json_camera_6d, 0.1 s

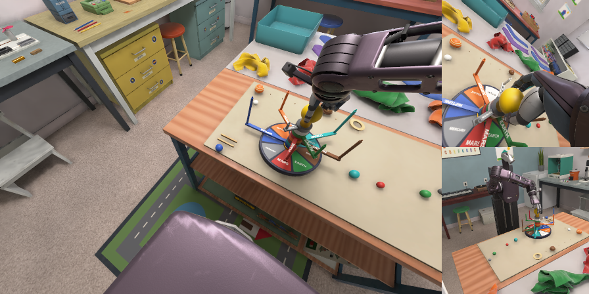R 242 -91 439, 0 54 84, 74 -57 36, 45, tips 8 11 104, 22 68 105, 5 69 106, -9 36 47, -18 35 42. Base. Camera 515, 0 -53 -85
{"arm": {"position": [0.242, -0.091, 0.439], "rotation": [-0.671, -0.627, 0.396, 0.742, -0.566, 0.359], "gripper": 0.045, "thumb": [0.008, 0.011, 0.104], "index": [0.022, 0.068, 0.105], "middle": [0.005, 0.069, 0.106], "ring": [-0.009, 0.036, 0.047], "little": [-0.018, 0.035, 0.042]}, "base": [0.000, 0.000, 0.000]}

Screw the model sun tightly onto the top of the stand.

{"arm": {"position": [0.242, -0.091, 0.440], "rotation": [-0.662, -0.633, 0.401, 0.749, -0.560, 0.355], "gripper": 0.051, "thumb": [0.008, 0.007, 0.104], "index": [0.022, 0.072, 0.105], "middle": [0.005, 0.073, 0.106], "ring": [-0.008, 0.036, 0.047], "little": [-0.018, 0.035, 0.042]}, "base": [0.000, 0.000, 0.000]}
